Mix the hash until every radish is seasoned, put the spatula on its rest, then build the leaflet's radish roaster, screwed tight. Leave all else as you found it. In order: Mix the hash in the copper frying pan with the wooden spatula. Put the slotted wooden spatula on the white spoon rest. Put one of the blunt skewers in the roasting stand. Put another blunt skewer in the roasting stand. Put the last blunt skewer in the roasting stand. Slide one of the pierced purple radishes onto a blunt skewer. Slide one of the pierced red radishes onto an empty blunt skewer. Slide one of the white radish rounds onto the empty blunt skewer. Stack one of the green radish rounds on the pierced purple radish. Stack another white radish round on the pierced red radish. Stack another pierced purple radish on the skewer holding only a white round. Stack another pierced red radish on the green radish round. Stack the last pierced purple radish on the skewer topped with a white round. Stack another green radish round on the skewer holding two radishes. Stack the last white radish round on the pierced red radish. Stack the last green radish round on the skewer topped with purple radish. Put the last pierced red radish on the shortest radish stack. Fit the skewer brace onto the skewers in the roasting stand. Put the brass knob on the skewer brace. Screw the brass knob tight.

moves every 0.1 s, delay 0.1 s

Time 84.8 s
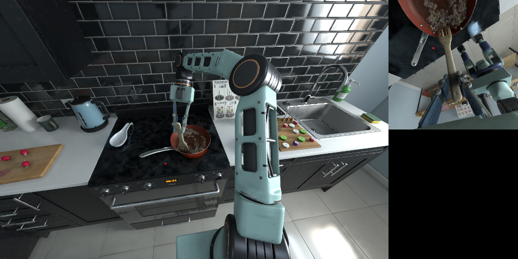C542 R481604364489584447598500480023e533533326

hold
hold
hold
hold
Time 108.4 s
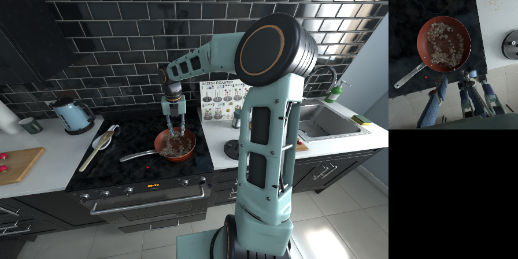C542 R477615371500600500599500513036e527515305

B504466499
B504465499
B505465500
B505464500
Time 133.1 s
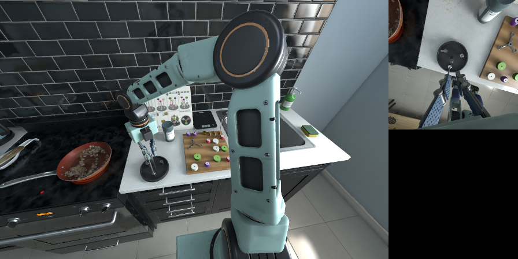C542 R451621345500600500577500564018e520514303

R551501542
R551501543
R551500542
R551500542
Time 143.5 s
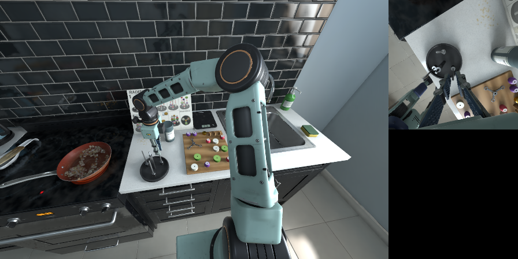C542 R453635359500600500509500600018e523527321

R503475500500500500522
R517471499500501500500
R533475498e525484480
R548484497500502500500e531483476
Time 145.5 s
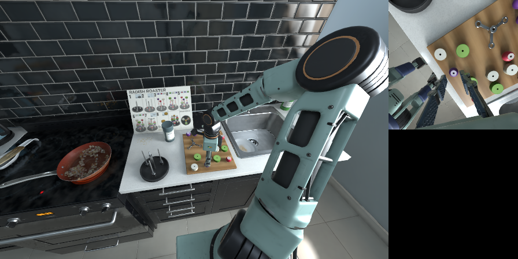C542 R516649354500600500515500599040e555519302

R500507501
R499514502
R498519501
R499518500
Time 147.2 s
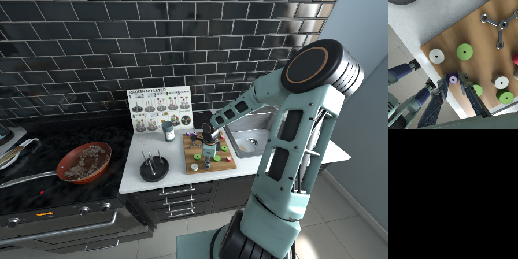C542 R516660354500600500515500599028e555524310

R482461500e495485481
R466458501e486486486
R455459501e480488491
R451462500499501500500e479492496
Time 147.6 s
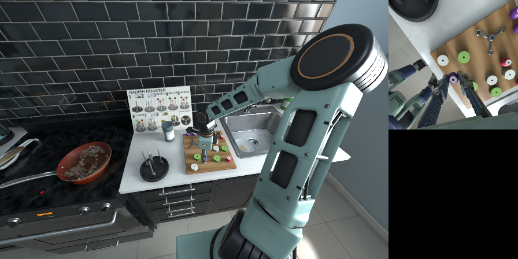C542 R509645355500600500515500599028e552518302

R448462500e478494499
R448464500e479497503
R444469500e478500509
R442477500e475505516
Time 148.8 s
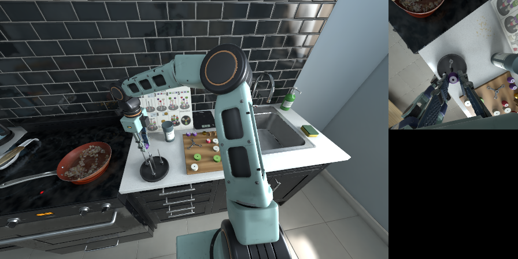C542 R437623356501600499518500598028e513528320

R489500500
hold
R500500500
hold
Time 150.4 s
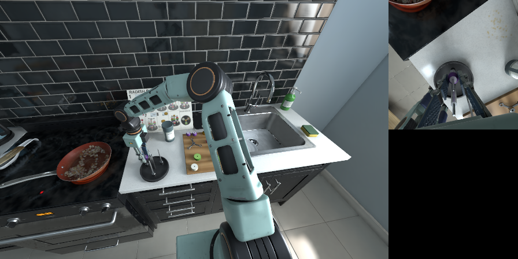C542 R434647356500600500517500598028e507538327

R500515500500500500511
R500507500
hold
hold
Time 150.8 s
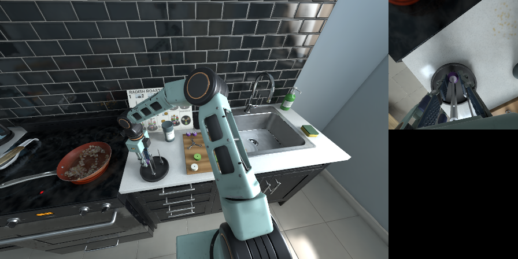C542 R434654356500600500517500598036e506540329

hold
hold
R500485500
R500468500
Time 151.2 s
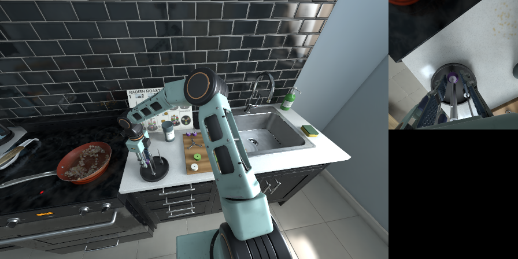C542 R434653356500600500517500598039e506540329

R500452500e511481488
R502443500e512480486
R511445505500502500500e516479485
R521454510500504500500
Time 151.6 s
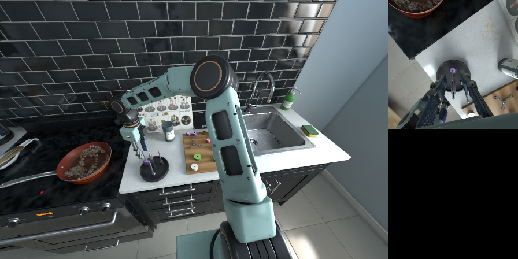C542 R434632356500600500518500598039e510533324

R538473519499506500500
R551490526499509499500
R558499529499510499500
R558500529500510500500e532495496
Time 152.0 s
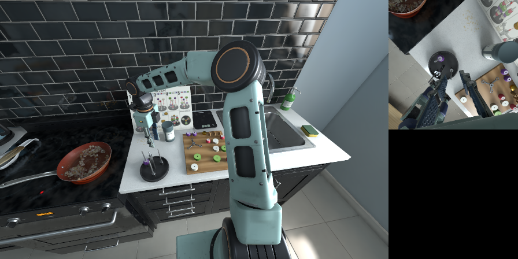C542 R452622365500600500528500596039e521526319

R558504529500509500500e531498498
R558509529500509499500e527501499
R555516528500509499500e524505502
R555522527500508499500e523508505
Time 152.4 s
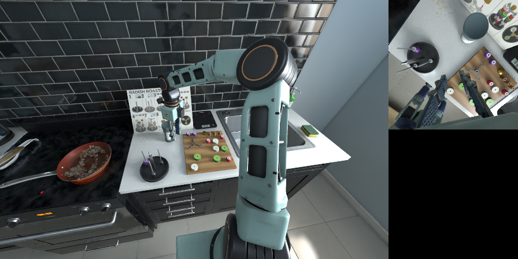C542 R477625377500600500541500591039e534524317

R554524527500508500500e522510507
R553524527500508500500e522512508
R553524527501508499500e521515509
R553524526501508499500
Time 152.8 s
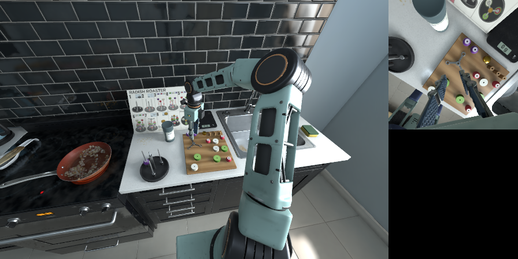C542 R501635388499600499552501585039e544529320

R548524523501508500500
R540523519500507500500
R525521513500504499500
R512519507
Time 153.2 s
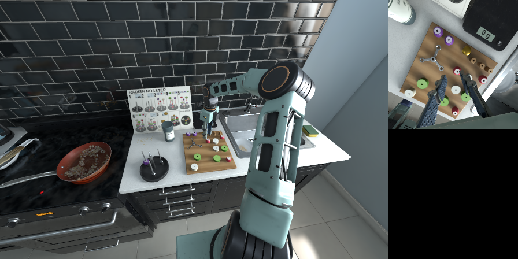C542 R520645397499600499561501579039e552536324

R502511502
R500503500
hold
hold
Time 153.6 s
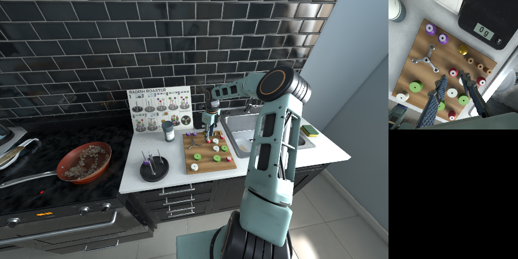C542 R522649398500600500561500579039e553539326

hold
R499507500
R499515500
R499519501
R499518501
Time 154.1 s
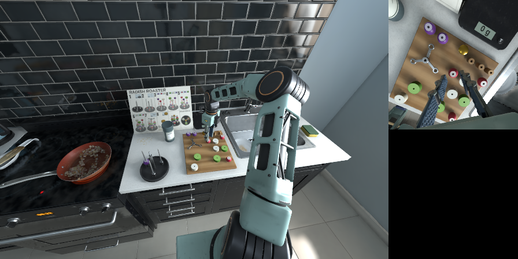C542 R522652398500600500561500579039e553540327

R499516500
R500512500
R501507500
hold
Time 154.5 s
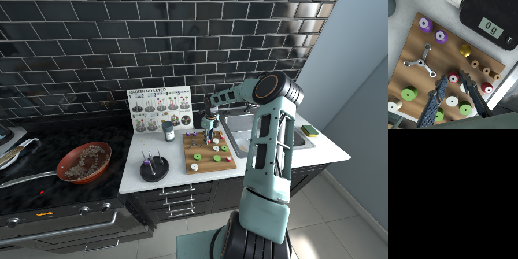C542 R521659398500600500561500579039e552544330

hold
R500499500501500500485
hold
R500500500
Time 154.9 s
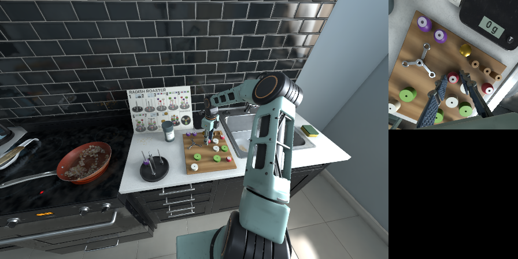C542 R521660398500600500561500579039e552544330

hold
hold
hold
hold
hold
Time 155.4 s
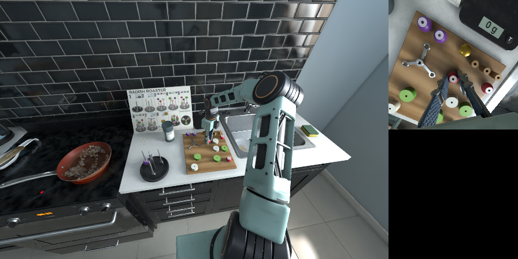C542 R521660398500600500561499579028e552543330

R499485499e504495496
R495469497e502487490
R481461486500501500500e493476484
R465463474499502500500
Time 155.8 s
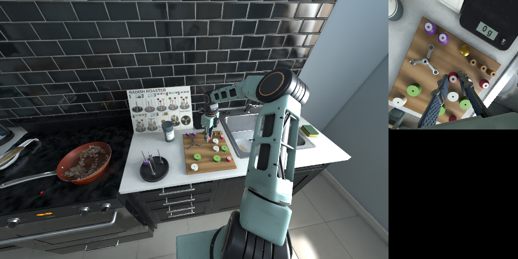C542 R520651397500600501561499579028e553541327

R455466466499502500500
R453469464499502500500
R452470464499502500500
R451470464499502500500
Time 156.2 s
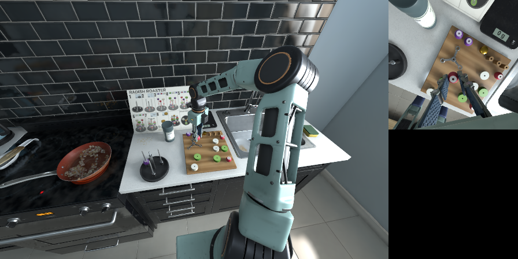C542 R501637383500600501564499577028e545528318

R451471465499502501500
R452473465499503501500e481485484
R450478463499503500500e480489487
R447485461499502500500
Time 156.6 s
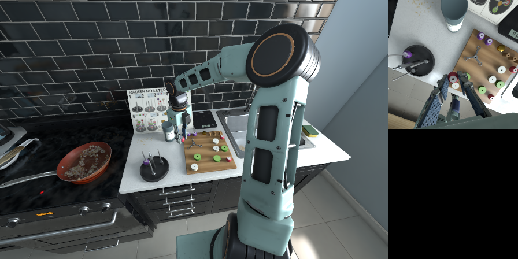C542 R479624368500600501567499574028e535519310

R446494461499502500500
R447500461499503501500
R451503464500503501500
R458502468500502501500
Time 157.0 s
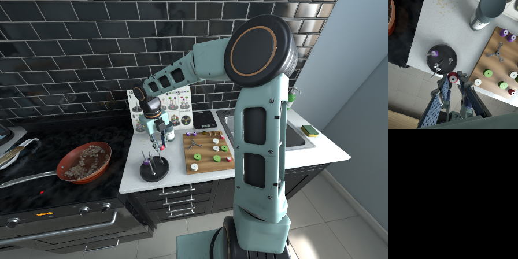C542 R456622352501600500570499571028e524516306

R468501476
R479501485e491504504
R490501493
R497500498
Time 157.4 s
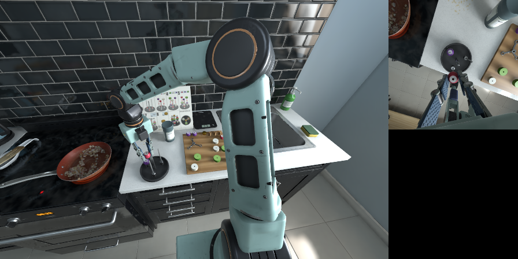C542 R444623343500600500571499571028e517517307

hold
hold
hold
R504506497
R507512494
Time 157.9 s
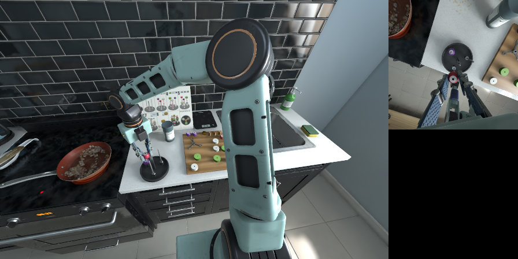C542 R444623343500600500571500571028e516517307

R505515496
R502515498
R500520500
R500527500
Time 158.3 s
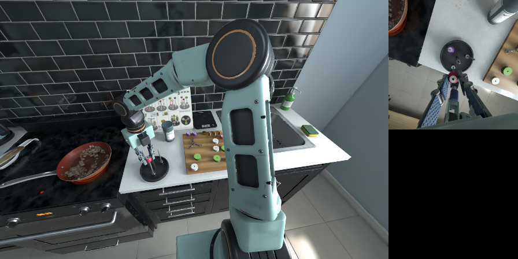C542 R446628341500600500571500571028e516517308

R500535499500501500500
R500539499
R500537499
R500531499
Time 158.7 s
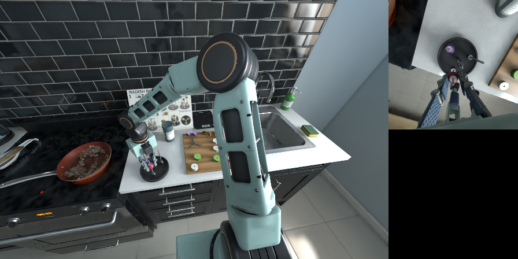C542 R446643341500600500571500570028e513522313

R500522500e495510511
R500514500500500500511
R501507500
hold
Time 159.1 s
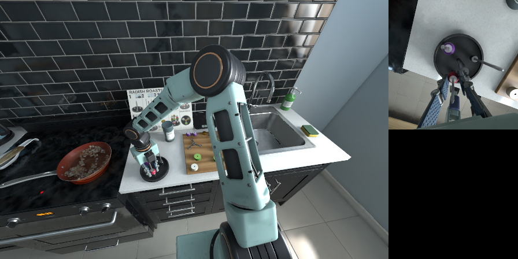C542 R446653340500600500571500570028e510527318

hold
hold
hold
R500487500
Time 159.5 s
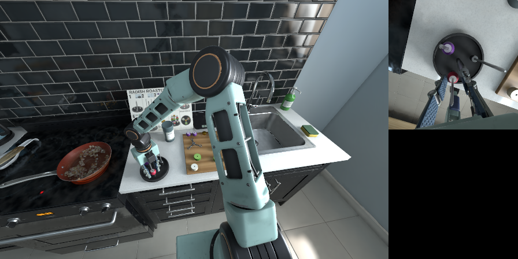C542 R446654340500600500571500570039e510527318

R500472500
R500457499
R500447499500500500509
R504444501
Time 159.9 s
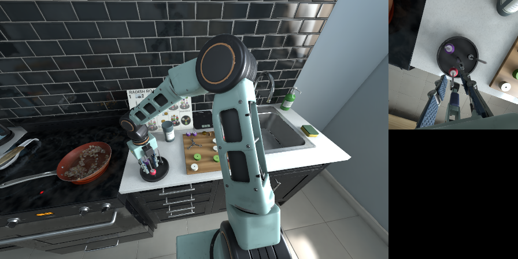C542 R446640340500600500571500570039e513522313

R512448503e519482476
R531468506500499500500e525484478
R549488510
R558498512
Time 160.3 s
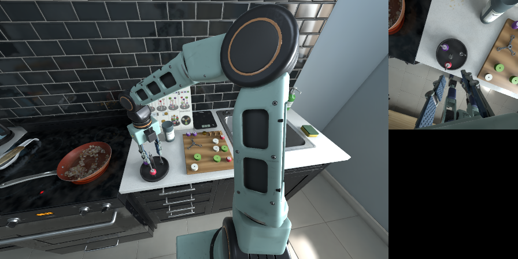C542 R455622342499600501571500571048e522514302

R559502512
R555512511499499499500
R552524511
R547535510
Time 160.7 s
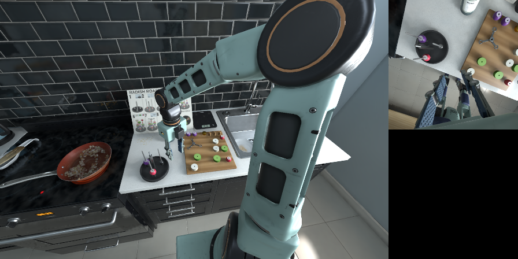C542 R480626347499600500570501571048e531509293

R541540509e517510516
R533539507e515512519
R526534505501499499500e510511518
R516527503
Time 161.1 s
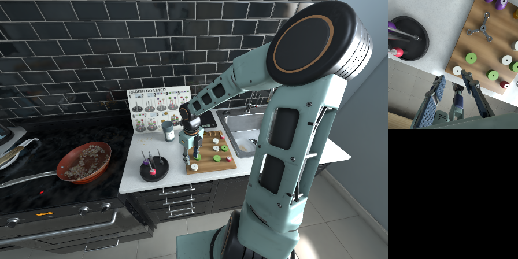C542 R496642350499600499570501572048e539513299

R507519501
R502510500
hold
hold
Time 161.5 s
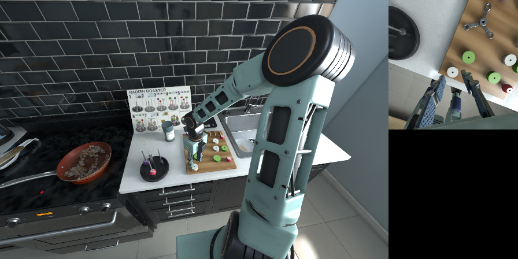C542 R499649350500600500569500572048e540516304

hold
hold
R498507501
R497515501
R498519501
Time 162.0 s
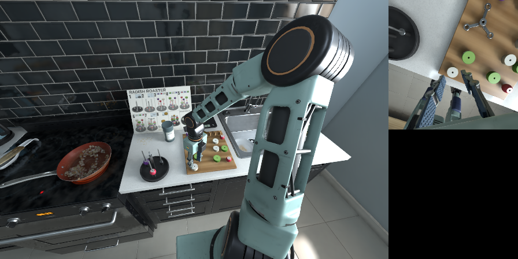C542 R499650351500600500569500572048e540516305

R499519501
R500515500
R500512500
R500506500
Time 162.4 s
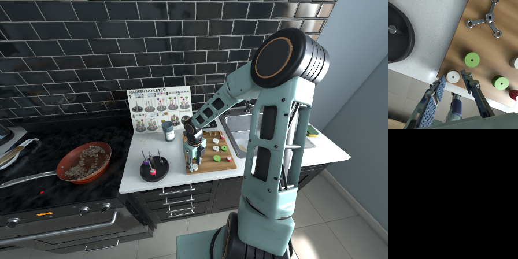C542 R498658351500600500569500572048e538520311

R500502500
hold
R500500500500500500483
hold
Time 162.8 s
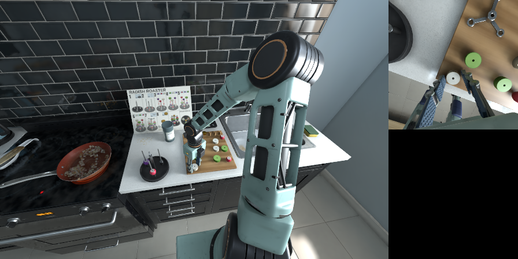C542 R498660351500600500569500572048e538521312

hold
hold
hold
hold
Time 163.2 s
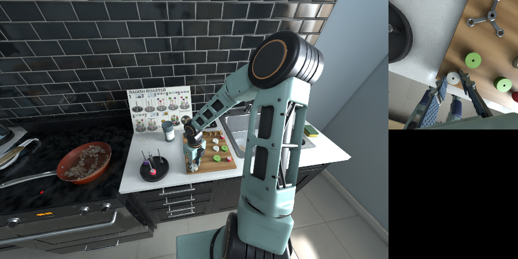C542 R498660351500600500569500572035e538521312

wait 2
R500486500
R498472500500499500500
R488459501500493500500
R477452503500486500500
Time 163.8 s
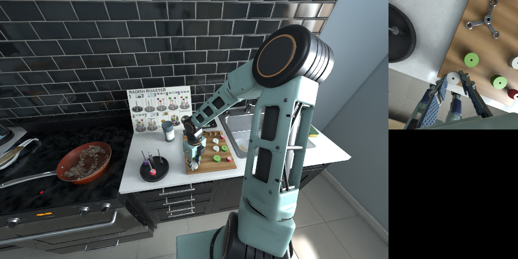C542 R498654351500600500569500573035e539518308

R469449504499481500500e500491485
R465451505499478500500e499496493
R461457506499476500500e495500502
R454463506499475500500e491505511
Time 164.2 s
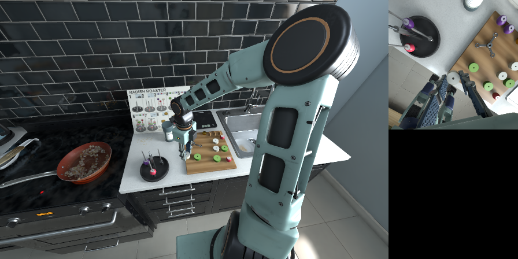C542 R486633353500600501548499588035e538513301

R447477507500477500500e485513524
R443491508500479500500
R445500508500481501500
R454502507500484501500
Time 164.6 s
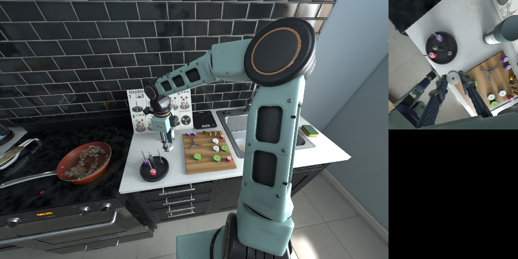C542 R465622356501600500516500599035e531518310

R467502504501491501500
R478501503501497501500
R489500502
R497500501
